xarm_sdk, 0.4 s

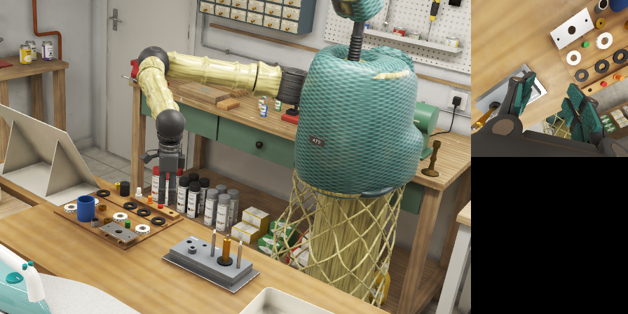R 726 -176 181, 0 0 -100, -68 -73 0, 60. Camera 1878 1053 1042, -70 -59 -39, -67 74 9
arm.set_servo_cartesian([726.1, -175.6, 180.8, -180.0, 0.0, -42.7])
arm.set_gripper_position(455)

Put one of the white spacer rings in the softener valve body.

arm.set_servo_cartesian([735.2, -260.2, 137.9, -180.3, 0.0, -28.7])
